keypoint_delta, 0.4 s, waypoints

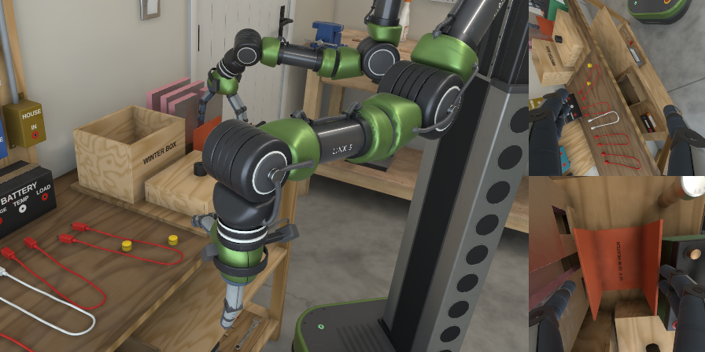R -85 528 1315, 0 100 0, 90 0 -43, 117, tips 0 -68 146, 12 66 147, -12 66 147. L -37 450 560, -25 76 59, 30 64 -70, 126, tips 0 75 145, 12 -74 147, -12 -74 147. Base. Camera 642, 3 47 88, 100 -7 0

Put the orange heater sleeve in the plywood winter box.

R496500503497501501504500496t500499500i500500500m500500500 L501500500 B500500500
